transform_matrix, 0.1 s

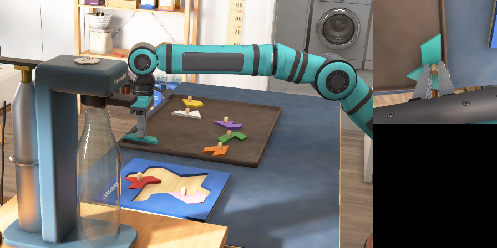R 1026 227 51, 0 0 -100, -5 100 0, 12. Camera 612 1732 633, 17 -93 -33, -98 -20 4
matrix: -0.999 -0.051 0.003 1.026 -0.051 0.999 -0.001 0.227 -0.003 -0.001 -1.000 0.051; gripper: 0.012

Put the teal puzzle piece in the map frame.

matrix: -0.997 0.075 0.002 1.014 0.075 0.997 -0.002 0.265 -0.002 -0.002 -1.000 0.078; gripper: 0.000
